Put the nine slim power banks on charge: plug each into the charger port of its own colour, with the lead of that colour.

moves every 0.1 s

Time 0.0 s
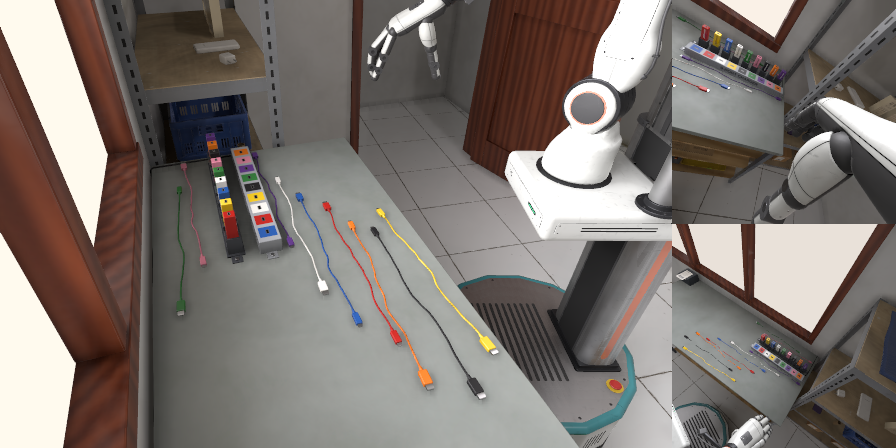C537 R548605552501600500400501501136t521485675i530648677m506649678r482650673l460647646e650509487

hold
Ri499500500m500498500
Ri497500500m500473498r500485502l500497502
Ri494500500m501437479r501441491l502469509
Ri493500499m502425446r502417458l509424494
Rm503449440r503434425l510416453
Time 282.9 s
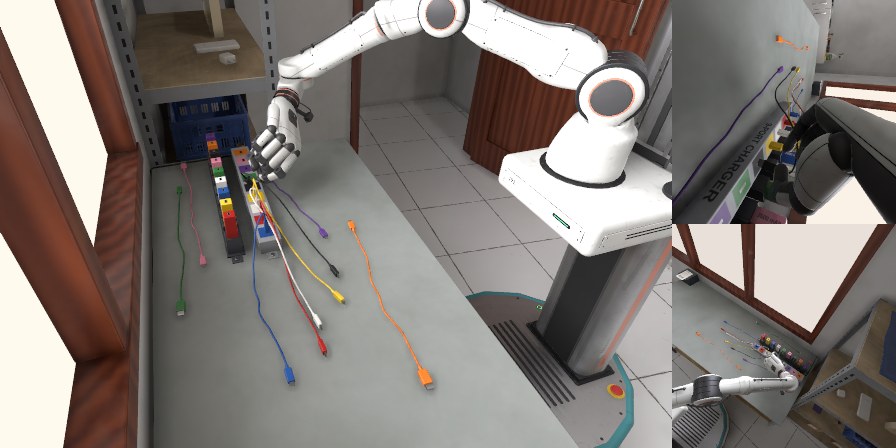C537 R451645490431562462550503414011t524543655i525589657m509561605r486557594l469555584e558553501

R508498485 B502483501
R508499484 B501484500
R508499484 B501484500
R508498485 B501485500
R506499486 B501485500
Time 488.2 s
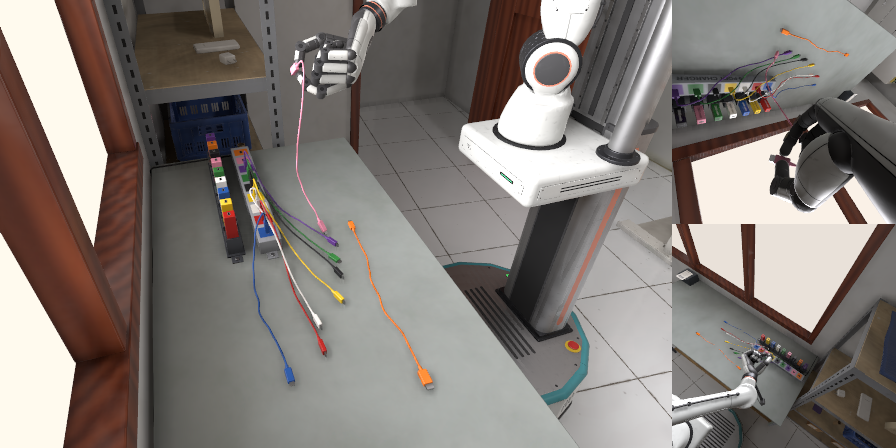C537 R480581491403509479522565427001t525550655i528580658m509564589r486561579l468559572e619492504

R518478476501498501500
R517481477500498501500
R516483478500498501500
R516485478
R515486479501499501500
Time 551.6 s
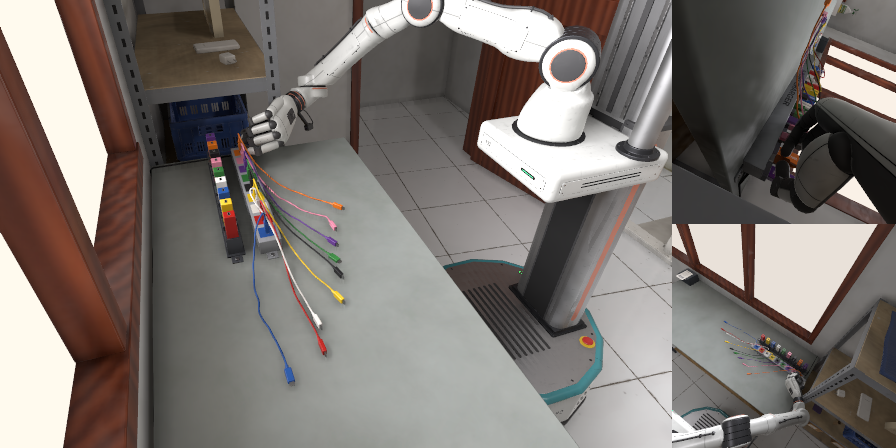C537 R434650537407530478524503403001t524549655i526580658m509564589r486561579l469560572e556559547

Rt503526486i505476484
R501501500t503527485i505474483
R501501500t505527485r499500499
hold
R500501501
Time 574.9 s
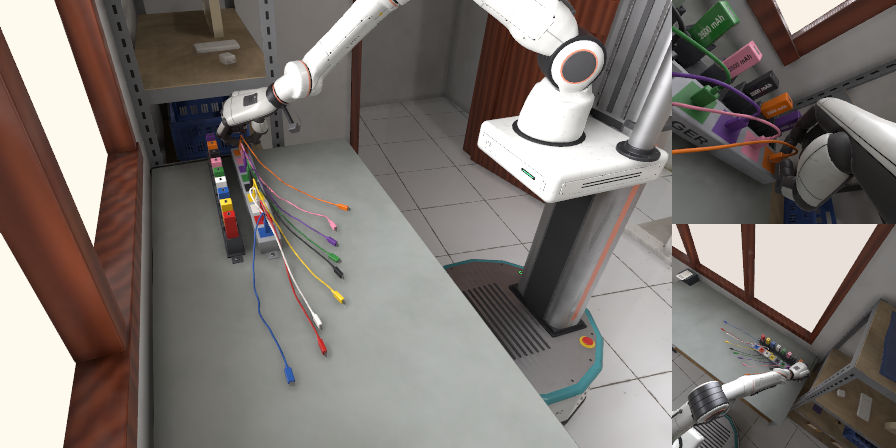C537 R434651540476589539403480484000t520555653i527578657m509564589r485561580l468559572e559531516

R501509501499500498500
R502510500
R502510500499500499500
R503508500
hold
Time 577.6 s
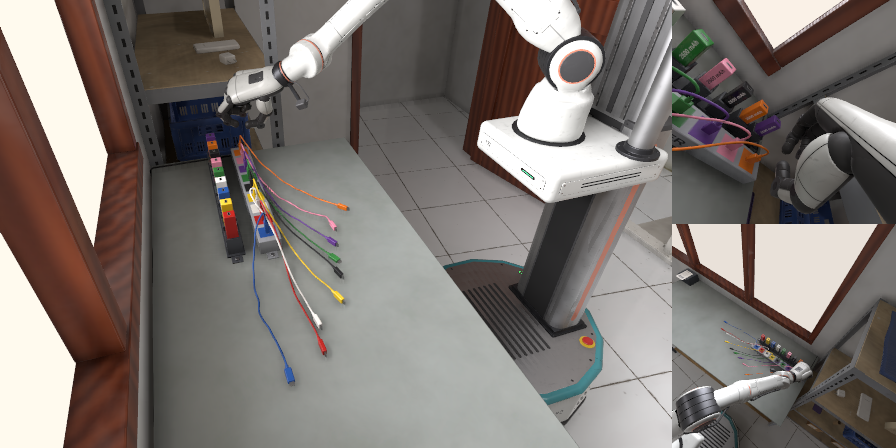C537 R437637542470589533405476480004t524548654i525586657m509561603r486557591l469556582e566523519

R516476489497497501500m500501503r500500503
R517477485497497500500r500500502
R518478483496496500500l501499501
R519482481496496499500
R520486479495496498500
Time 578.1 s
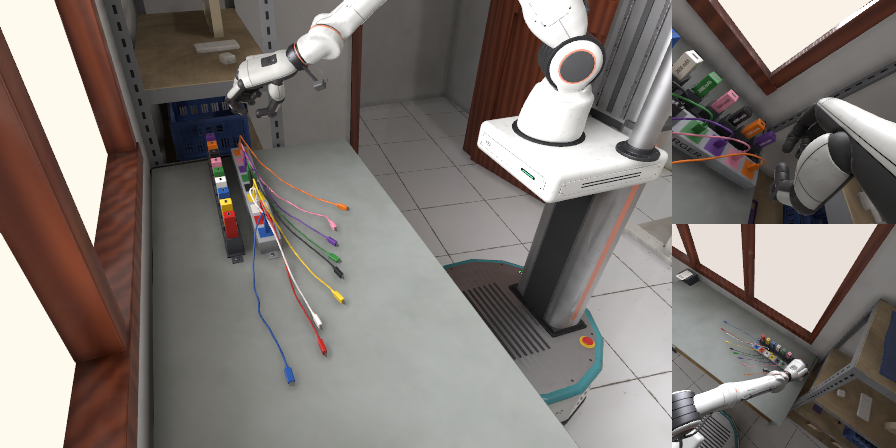C537 R445626534467591527407474476008t524546654i525588657m509562605r486557594l470555584e577512517

R519490476495496498500
R519493475495496497500
R519498474495496496500
R519502473494495496500
R520506471493494496500
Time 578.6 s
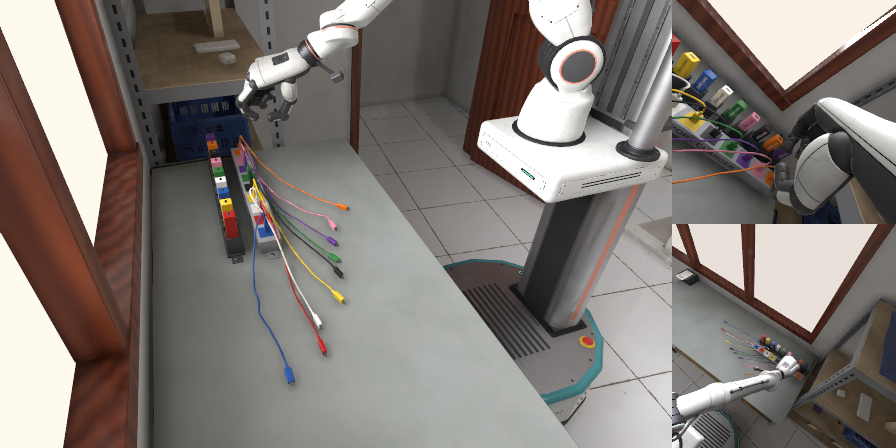C537 R454624520470594516408476470008t524546654i525588657m509562605r486557594l470555584e584506515

R520508469493493495500
R520509468492492495500
R521510467491492494500
R523511466491491492500
R523511464490490491500
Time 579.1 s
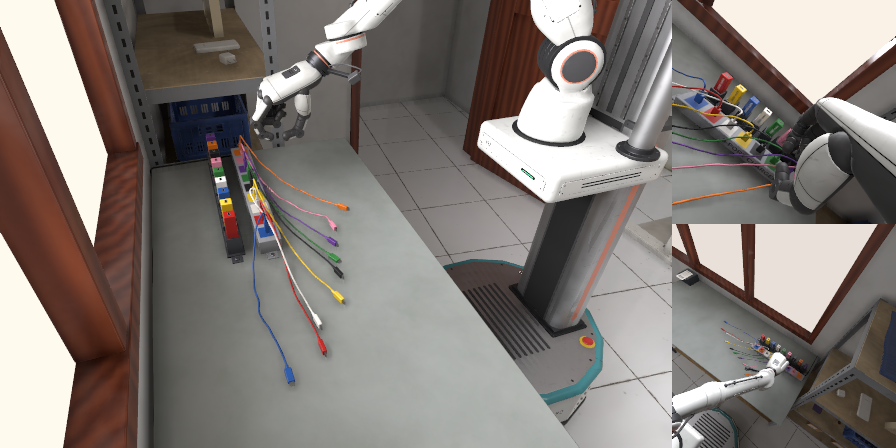C537 R467629500480598497411481459008t524546654i525588657m509562605r486557594l470555584e586505513

R523511463489489490500
R523511462490489489500
R523510462490489488500
R523511461491489487500
R522514461491489487500
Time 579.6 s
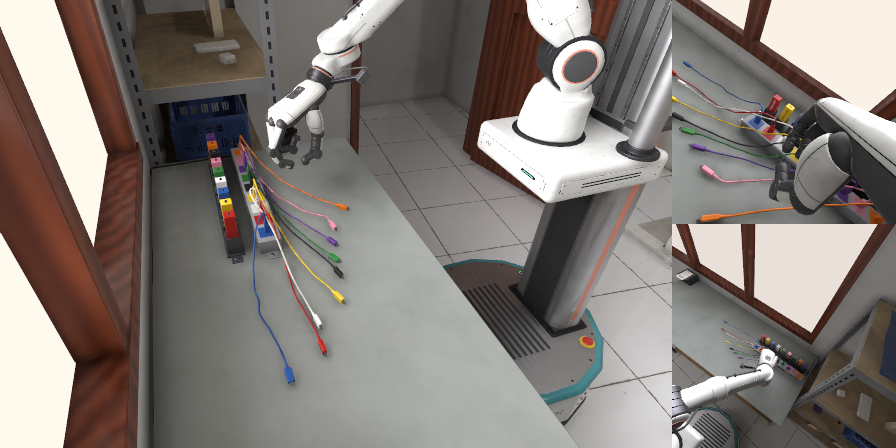C537 R479635481502598480416490446008t524546654i525588657m509562605r486557594l470555584e581508511

R521517460491489488500
R520522461492490488500
R518528462493491489500
R514533464493492490500
R511533468493493492500
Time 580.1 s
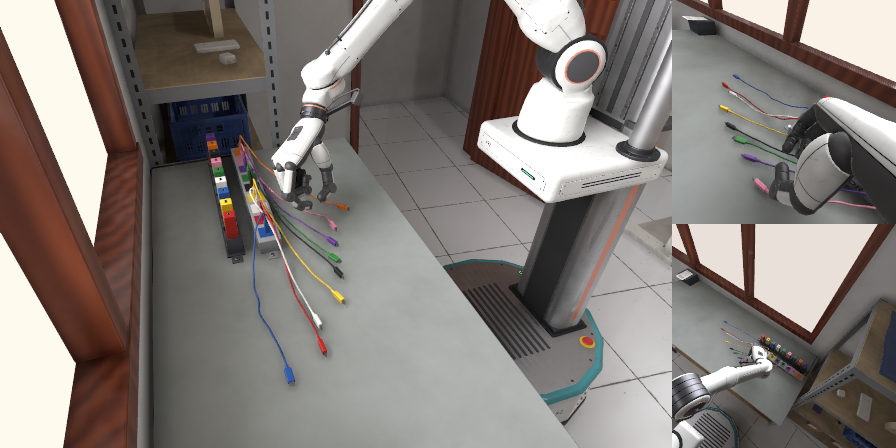C537 R491650458529591470427501431008t524546654i525588657m509562605r486557594l470555584e569519507

R507526477494495495500
R504515487496497498500
R501506494
R501501498499500500500
hold
hold
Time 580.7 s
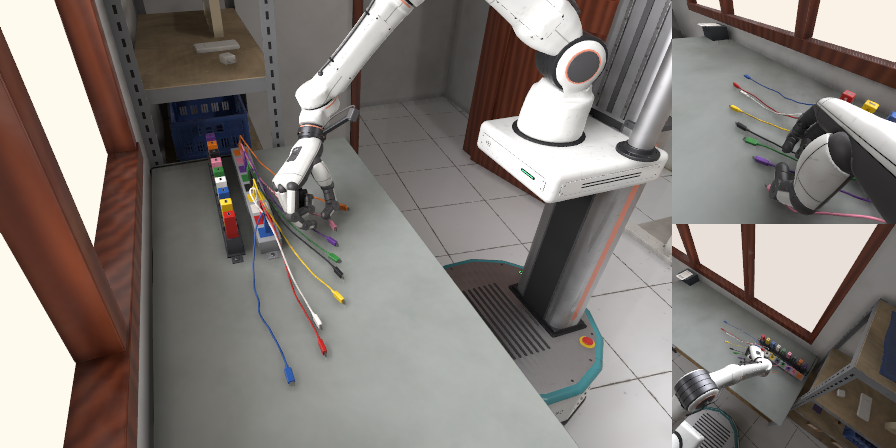C537 R493656453534588467430500428008t524546654i525588657m509562605r486557594l470555584e562527505

R505502496499501500500
R511506490499502500500
R516510485
R517513484500501500500
R512513490500501500500
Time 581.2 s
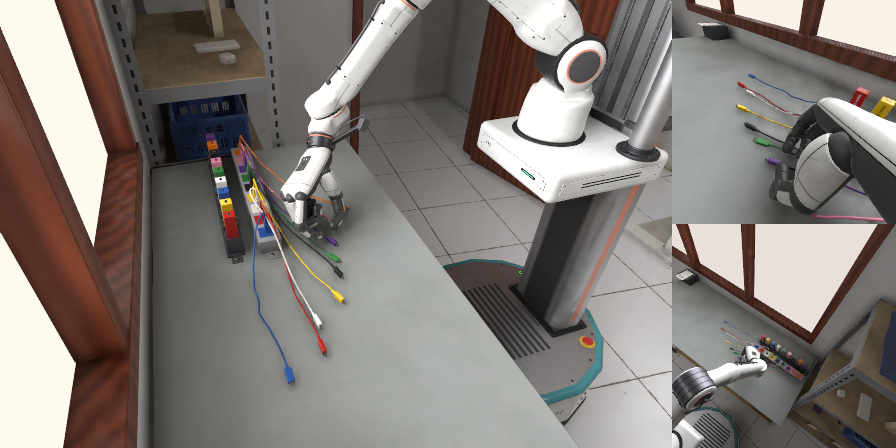C537 R498660447533588466429500430008t524546654i525588657m509562605r486557594l470555584e563526502

R505511497500501501500
R501505500500501501500
hold
hold
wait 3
R501500501
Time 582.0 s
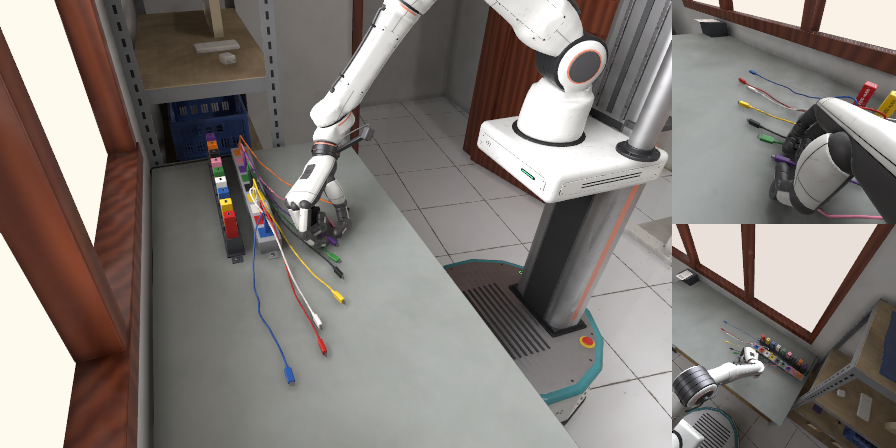C537 R499663446532588466428500431008t524546654i525588657m509562605r486557594l470555584e562527501

hold
R501500501
R501501501
hold
R500501500
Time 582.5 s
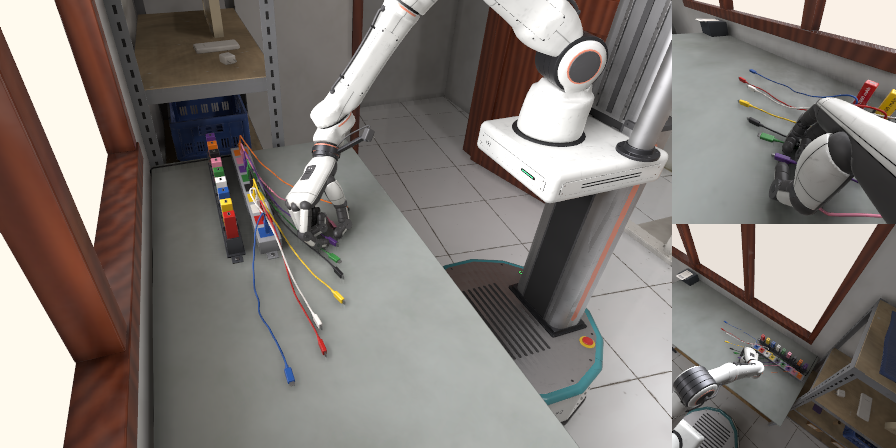C537 R500664446532588466428500431008t524546654i525588657m509562605r486557594l470555584e562528501

R500502500
R501502500
R501499500
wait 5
Rt500501501i500498500
Rt500505500i500495500
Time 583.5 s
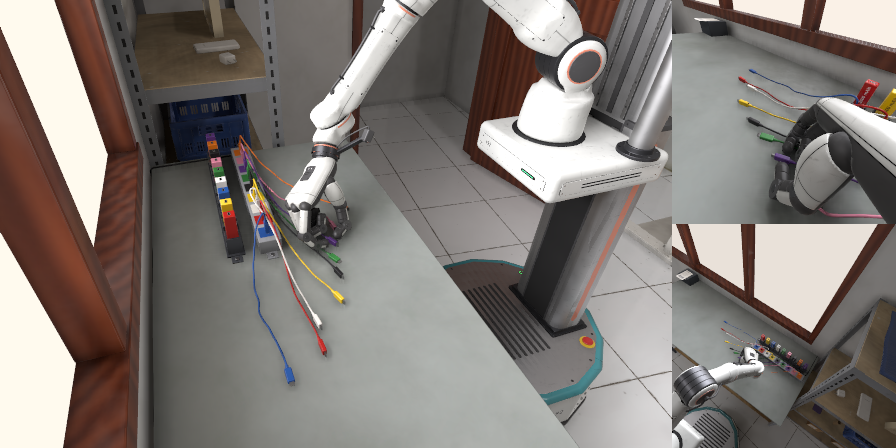C537 R499664446532588466428500431007t524546654i525587657m509562605r486557594l470555584e562528501

Ri500495500
Rt500504500i500495500
Rt500502500i501494500
Rt500502500i501494500
Rt500503500i501494499
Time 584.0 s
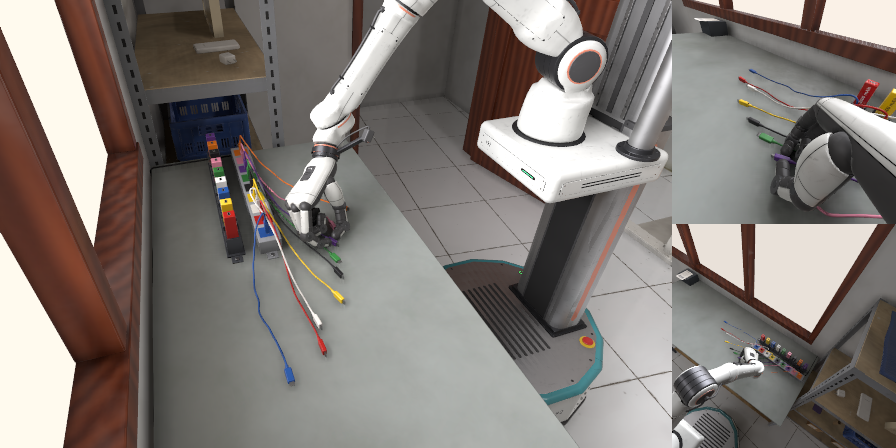C537 R499664446532588466428500431000t525552655i526579657m509562605r486557594l470555584e562528501

Rt500499500i500499499
Rt500502499i500496498m500500499r500501499l500500499
Rt501505498i501494497m500499495r500500496l501501497
Rt500506498i501493497r500500496l501501496
R501497501i501495498m500500495r500500496l501501496
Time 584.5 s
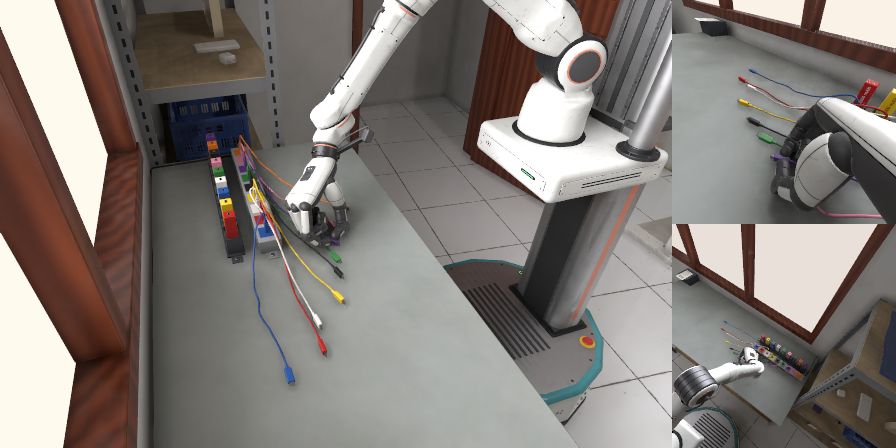C537 R499664446532588466428500431000t525552654i526577657m509561601r486557591l470556581e562528501

R501494501t500503499i500497499m500500495r500500496l501501496
R501490501r500500496l500501497
R501487500m500501496r500501496l500501497
R501483500m500501498
R501481500r499502499
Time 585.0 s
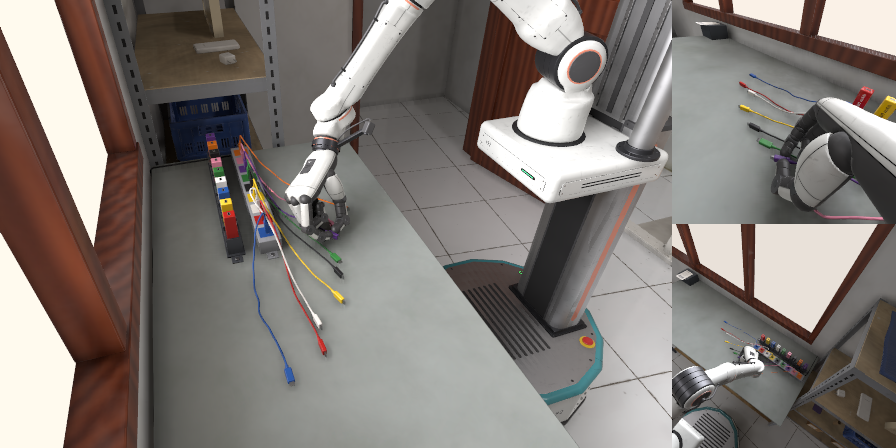C537 R500659446532588466428500431000t524552655i526577657m509562595r486558585l470558576e564524501

R500486500
R501494500
hold
R501499501l500500501
Rm500500501
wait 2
R501500501
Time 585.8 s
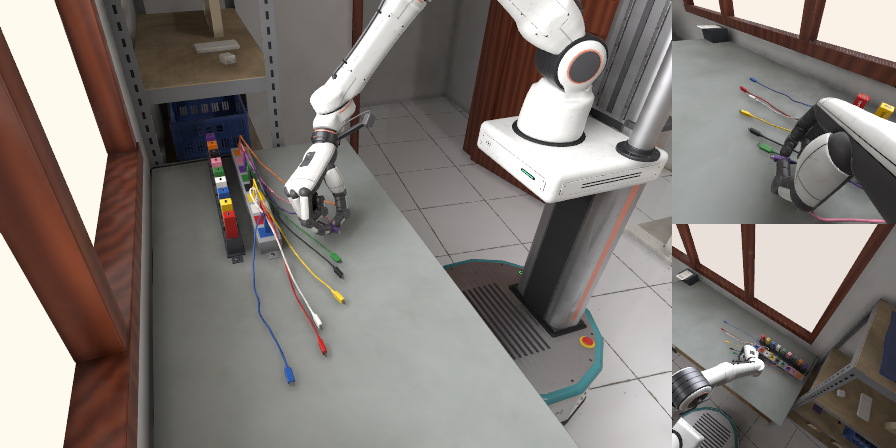C537 R500656446532588466428500431000t524552655i526577657m509562595r486559585l469558577e566522501

hold
hold
hold
R499495502502501501500i501496498
R496489505504502503500t501507497i501492496
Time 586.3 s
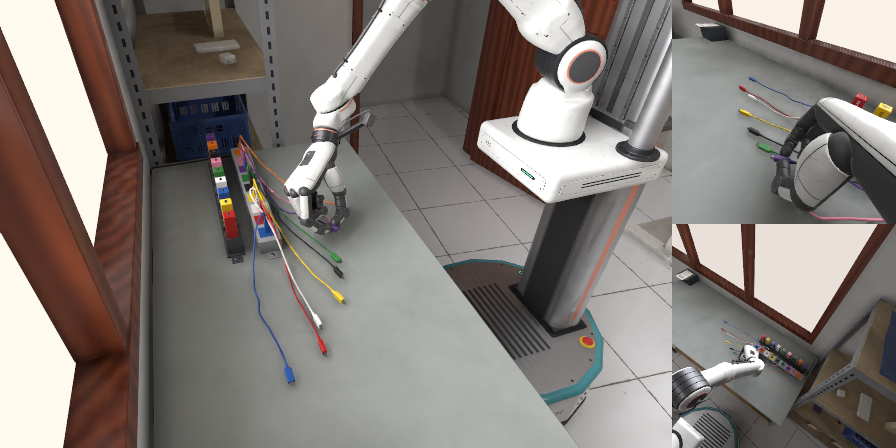C537 R499655447531589467427500431000t524552655i526577657m509562596r486559585l469558577e567522501

R493478510507503507500t502512494i503489493m500500498r500501498l501500499
R490470515510504511500t502516492i503485491m500501497r500501497l501501497
R488465517511505513500t502518491i503483489m500501496r500501496
R488466517510505514500t503520490i503481488m500501497r500501497l500501497
R488467516509505515500t504522488i504479486m500501497r500501498
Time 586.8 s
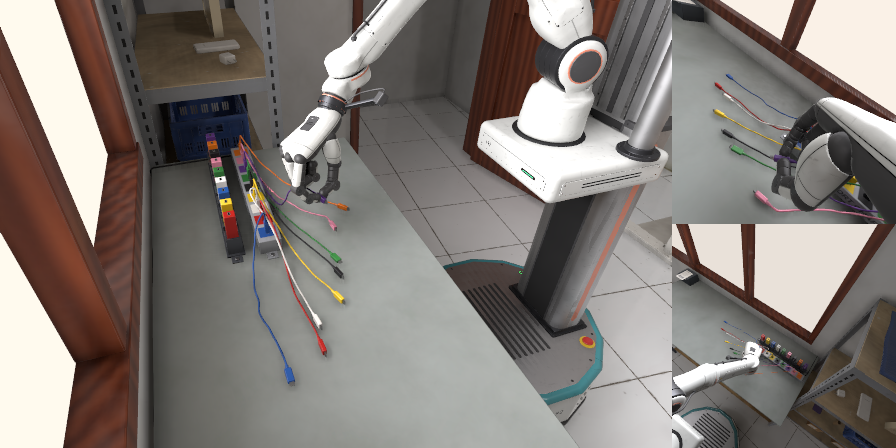C537 R491639456508598481422494438000t524553654i527577657m509564591r486560581l469559573e581509502

R488468515508505516500t504524487i504476484r500501498
R489471515507505515500
R488475516506504514500
R487480516506503513500t505524486
R486485516505502511500
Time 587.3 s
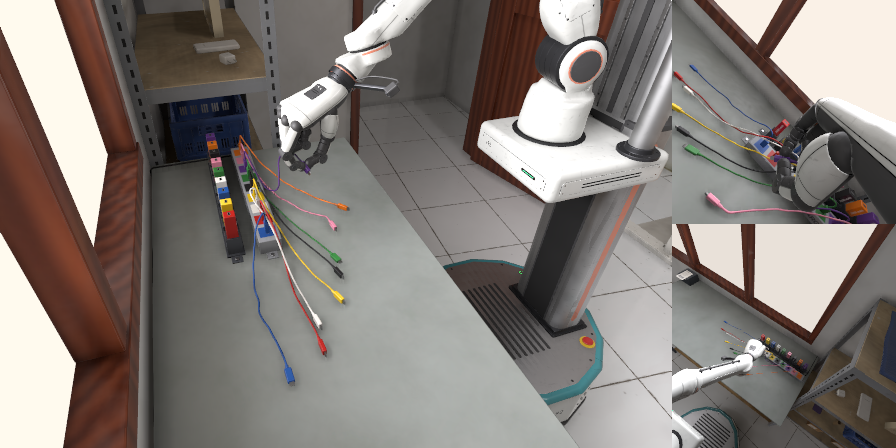C537 R484627464483598492421481442000t523553654i527577657m509564589r486561580l469559572e594501503

R486488517505502510500
R485490518505502509500t505523488i505478485m500500499
R484493517505502509500t504519491i504481488r499501499l500501499
R482494518505503509500t504515493i503485491m500500498r499501498
R482495518506503508500t504514493i503486491m500500499
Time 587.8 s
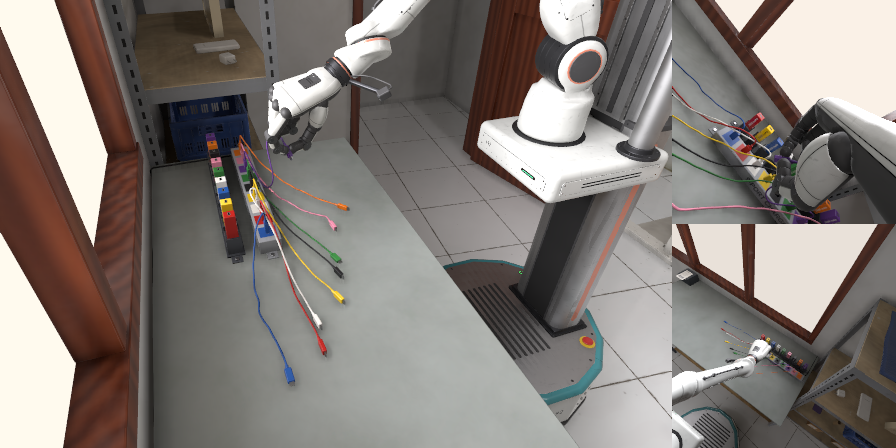C537 R473622475465594503422473444000t524553654i526577657m509564588r485561578l468560572e595500504

R482496518506503508500t504516492i504484490
R482496518506503507500t504519490i504482488m500500501r500500501
R482496518507504507500t504521488i505480486l501499501
R482496518508504506500t504523487i505477484
R483497517508504506500t504525486
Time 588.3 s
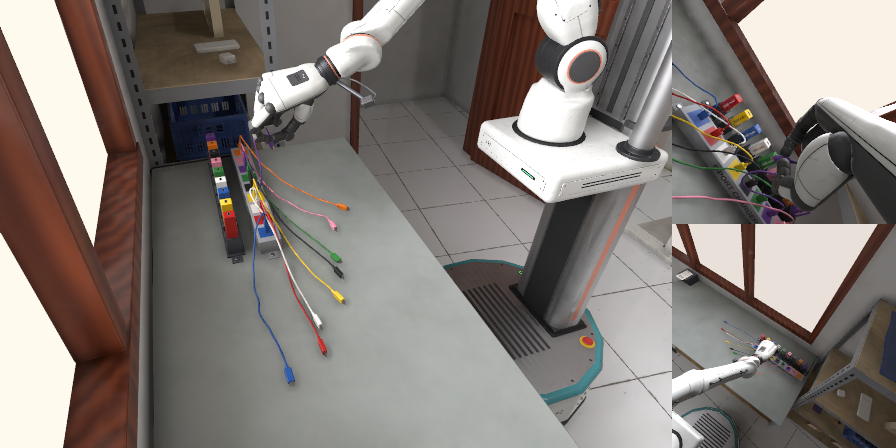C537 R462620485455588517422471445000t524553654i526577657m509564588r485561579l468559572e591502504

R483496517508504505500
R482496518508505505500i505476483
R481495518509505504500
R482496518509504503500
R482496518509504503500
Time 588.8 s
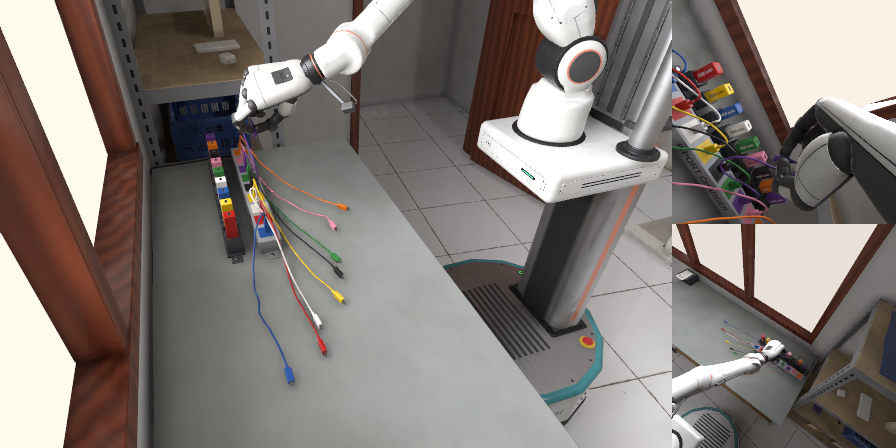C537 R451618495452581533419474447000t524553654i526577657m509564589r485561579l468559572e586505504

R480496520509505503500
R478496520509505502500
R478496521509505502500
R477495522509505502500
R474495524510505502500
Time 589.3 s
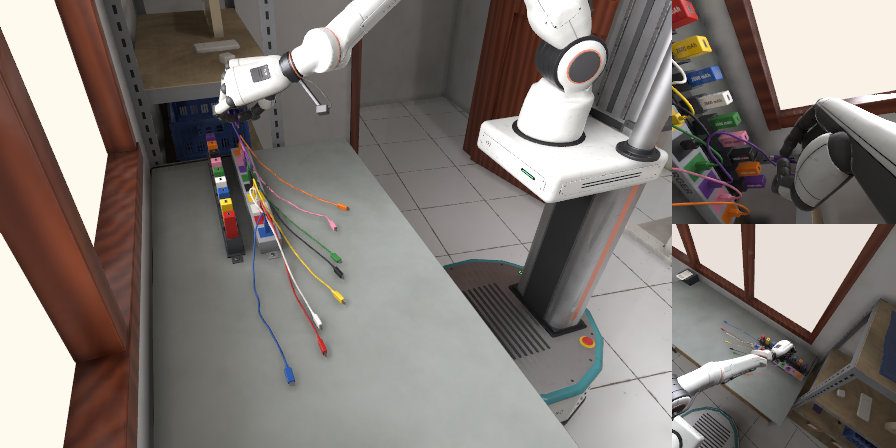C537 R440617507454574548415479451000t524553654i526577657m509564589r485561580l468559572e579510503

R470494527511506502500
R467496530513507503500
R465501532515508503500
R467509531515509503500
R472519528514508503500
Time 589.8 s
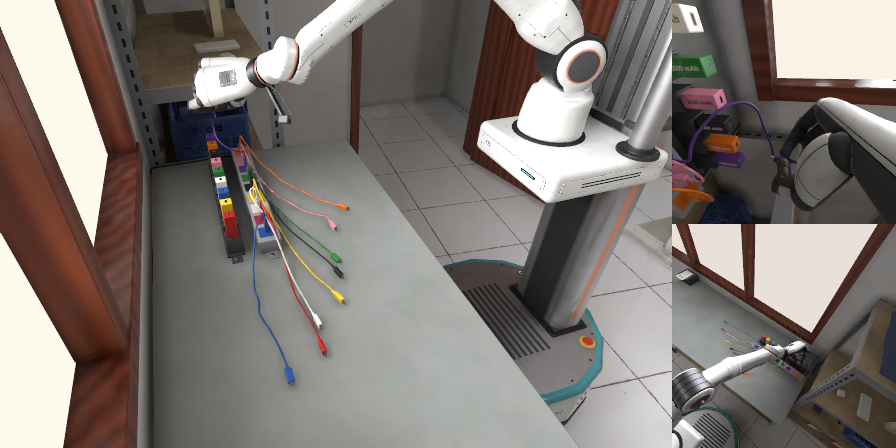C537 R421618526462558572409488461000t524553654i526577657m509564589r485561580l468559572e565524503

R478527524513507503500
R486530518511505503500
R491527512508504503500
R496519506
R499510502502500502500
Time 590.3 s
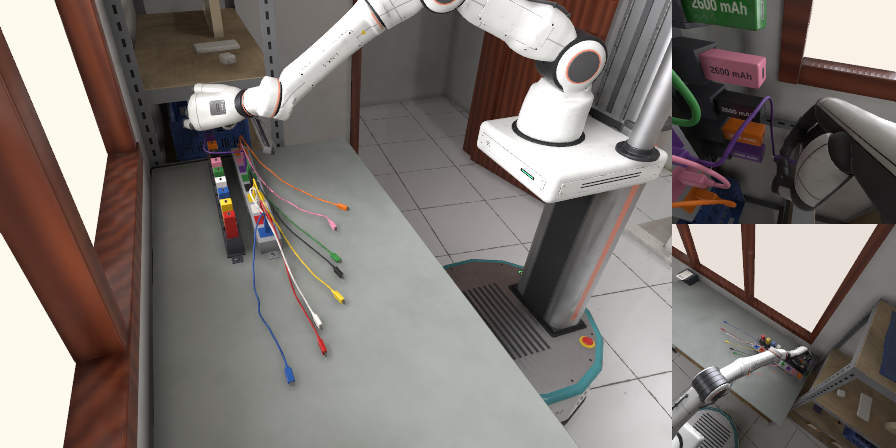C537 R415631534467547582406491467000t524553654i526577657m509564589r485561580l468559572e554541502

hold
Rt504521489i504479486r500501499l501500499
R500499500t503516491i503483489m500501498r500502497l500501498
Rt503512494i502487492
Rt502511495i501489493m500500499r500500499
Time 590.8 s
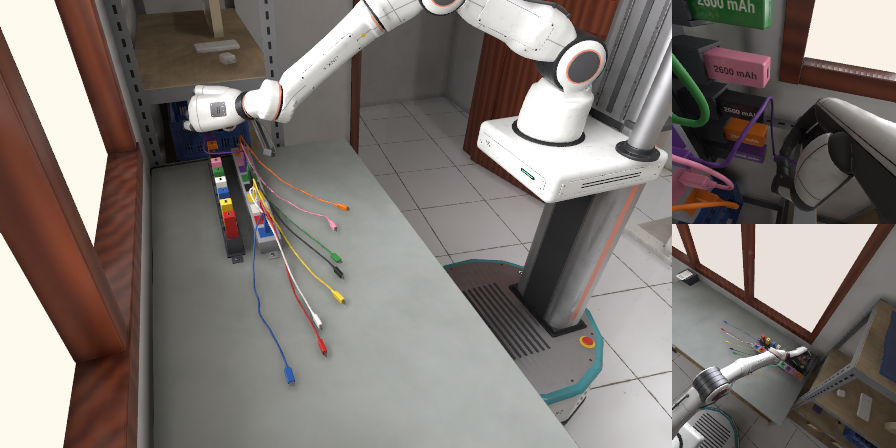C537 R415632534466546582406490466000t524553654i526577657m509565587r486562577l468560570e553542502

Rt503511495m500499501r500499501l501499501
R501501499499500501500
R501504497499500502500
R501505498
R501504499
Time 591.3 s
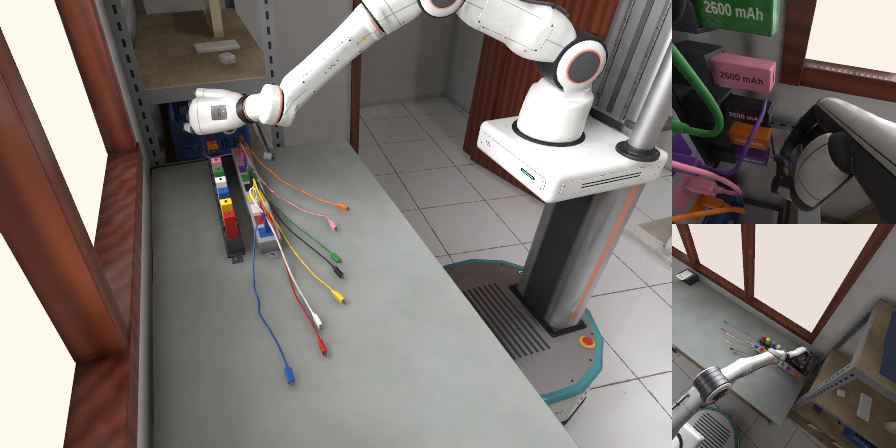C537 R415633533465546582406489467000t524553654i526577657m509564588r486561579l468559571e553543502

R501502500
R501501500
R502501500
R502502500
R502503501t503514494i503486492m500500501r500500501l501500501
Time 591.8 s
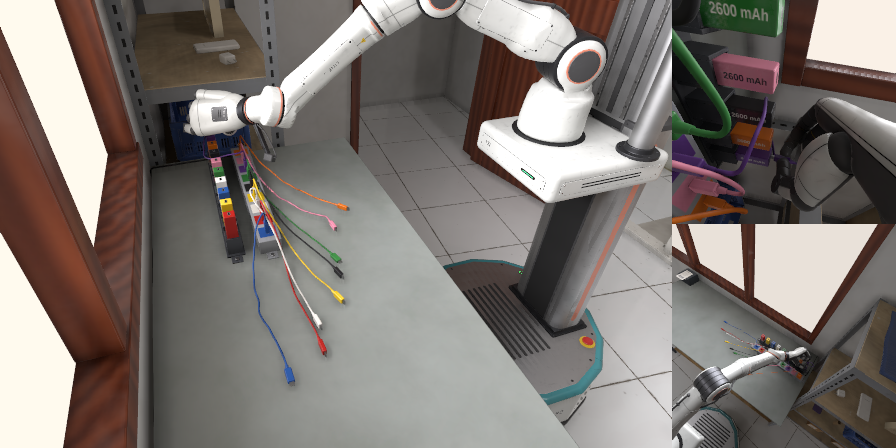C537 R415634533465546582406488467000t524553654i526577657m509564588r486561579l468559571e552544502

R502504501t503516492i503484490
Rt504519490i504482488
Rt504520489i502479486
Rt505522488i503477485
R502503501500500500500t506524487i505476484
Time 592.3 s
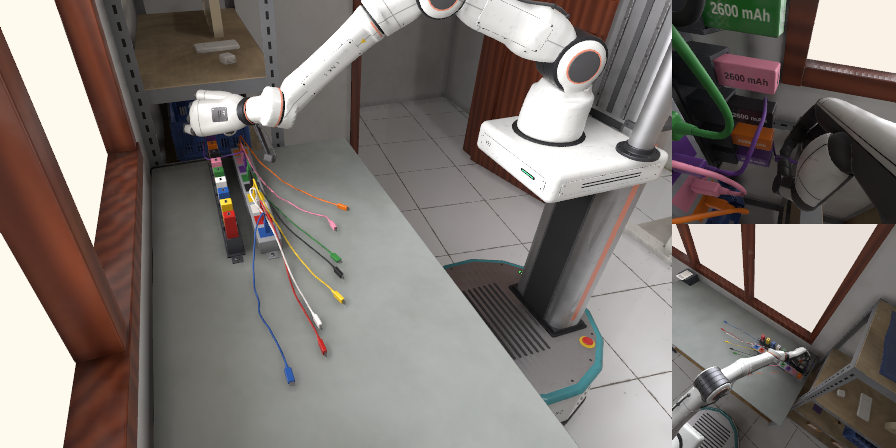C537 R415634533465546582407488467000t523554654i526577657m509564589r486561580l469559572e552544502

hold
hold
hold
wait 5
R502502501
R502501501
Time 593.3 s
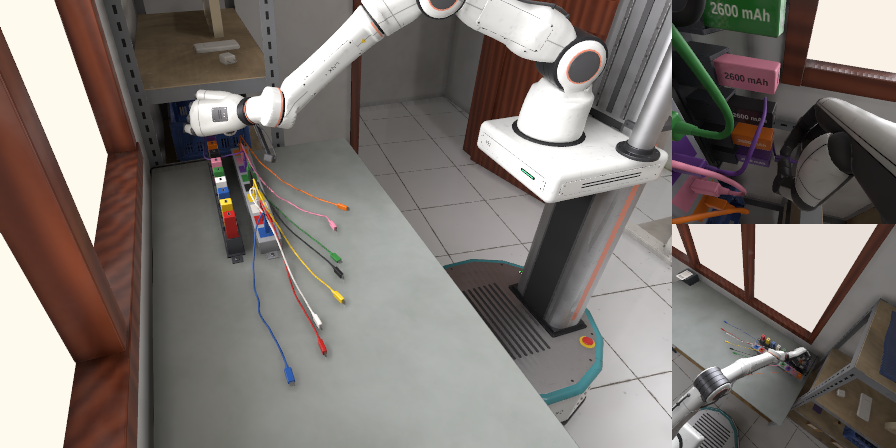C537 R415634533465546582407488467000t523554654i526577657m509564589r486561580l469559572e552544502

R502500500
hold
R502501500
R502501500
hold
R502502500
R502503500
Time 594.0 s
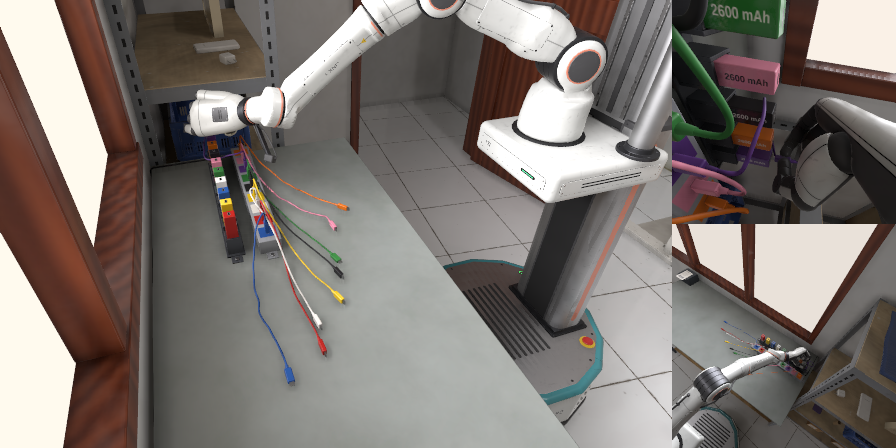C537 R415634533465546582407488467000t523554654i526577657m509564589r486561580l469559572e552544501

R502504500
hold
hold
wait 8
R502504501
R501504501t508524487i506476483
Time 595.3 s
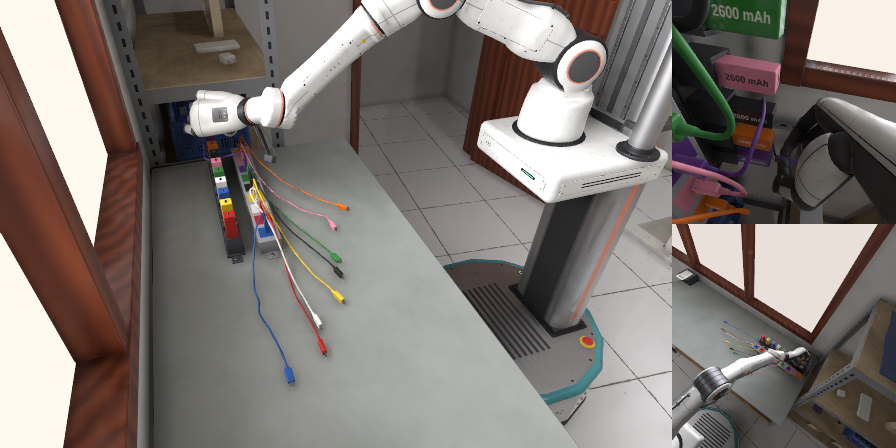C537 R415634533465546582407488467000t523554654i526577657m509564589r486561580l469559572e552544501

hold
R502505502
hold
R503505501
R503506500
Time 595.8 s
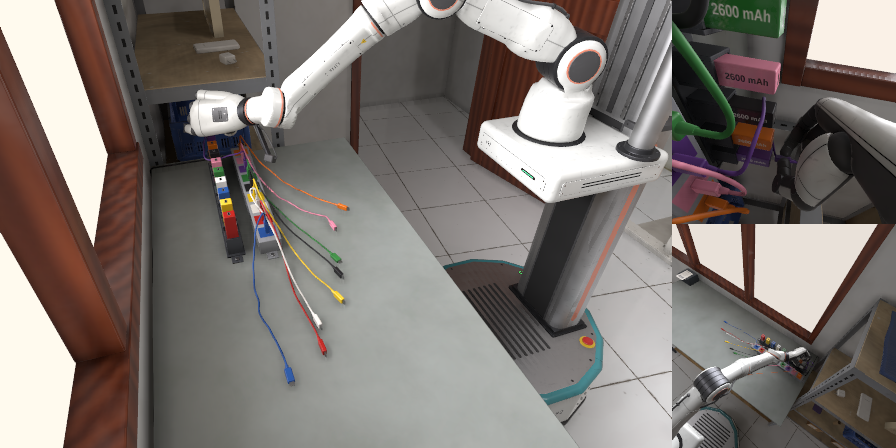C537 R415634533465546582407488467000t523554654i526577657m509564589r486561580l469559572e552544502

R502507500
hold
R502508501
hold
hold
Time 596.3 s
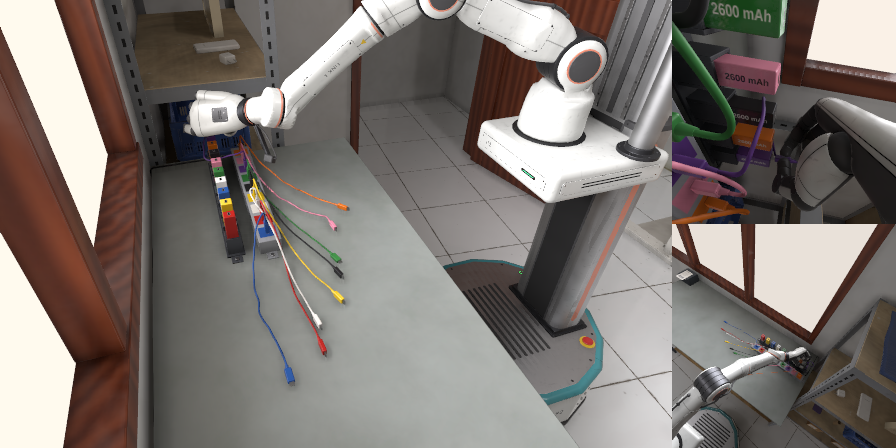C537 R415634533465546582407488467000t523554654i526577657m509564589r486561580l469559572e552544501

hold
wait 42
R502506500
R502504500
R502503500
R502502500
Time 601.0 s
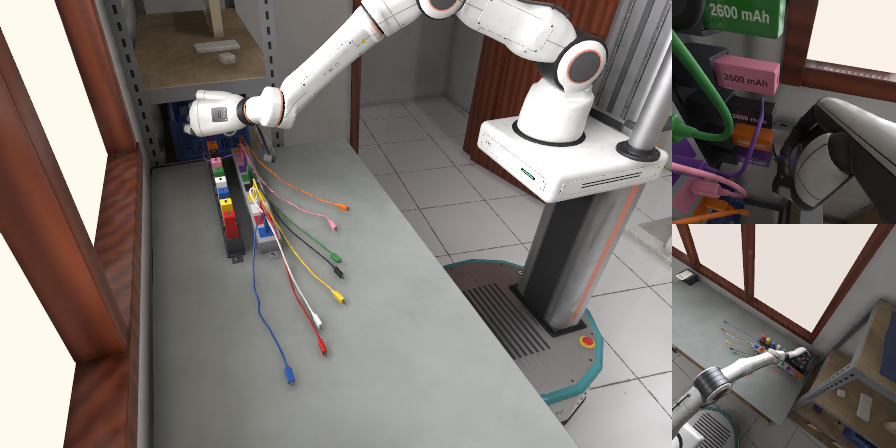C537 R415634533465546582407488467000t523554654i526577657m509564589r486561580l469559572e552544501

hold
R503502500
hold
R503502499
hold
